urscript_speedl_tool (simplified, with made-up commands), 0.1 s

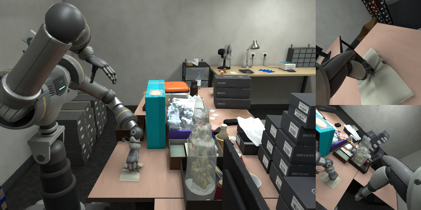R -237 230 884, 0 100 0, 100 0 -2, 81, tips 13 -10 103, 18 89 104, 3 90 105, -11 90 102, -24 88 86. L -161 760 972, 0 100 0, 18 0 98, 0, tips 12 -32 105, 17 -43 106, 4 -41 105, -11 -38 102, -23 -39 92. Camera 773, -1 36 93, 100 2 0

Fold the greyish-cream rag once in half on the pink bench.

right: speedl(in_tool([0.000, 0.000, 0.000, 0.00, 0.00, 0.00]), a=5)
right: rq_move(0)
right: set_thumb([0.000, 0.000, 0.000])
right: set_index([0.000, 0.000, 0.000])
right: set_middle([0.000, 0.000, 0.000])
right: set_ring([0.000, 0.000, 0.000])
right: set_little([0.000, 0.000, 0.000])
left: speedl(in_tool([0.002, 0.009, -0.116, 0.00, 0.00, 0.00]), a=5)
left: rq_move(255)
left: set_thumb([0.000, 0.000, 0.000])
left: set_index([0.000, 0.000, 0.000])
left: set_middle([0.000, 0.000, 0.000])
left: set_ring([0.000, 0.000, 0.000])
left: set_little([0.000, 0.000, 0.000])
